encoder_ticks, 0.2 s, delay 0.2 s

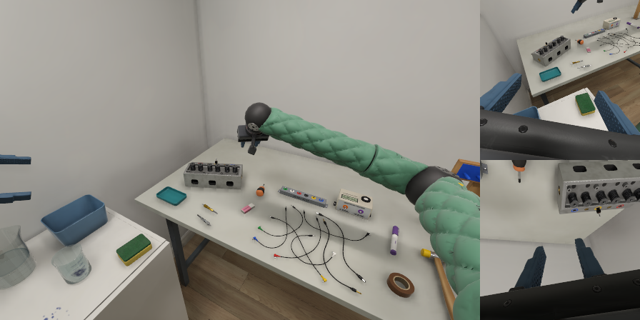R joints 73 45 -66 105 47 -83 -121, 904 -217 254, 64 -4 -76, 7 100 1, 45. L joints 15 64 5 116 -67 62 -58, 688 417 328, 45 -81 -39, -88 -33 -33, 110. Torso joints 673. Camera 150 -16 636, 84 -18 -51, -21 -98 0
2877,2555,1302,3246,2578,1100,669,45,2213,2781,2101,3365,1287,2751,1386,110,673

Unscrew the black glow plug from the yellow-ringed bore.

2904,2418,1286,3070,2599,1051,690,32,2213,2782,2102,3367,1287,2750,1387,110,673
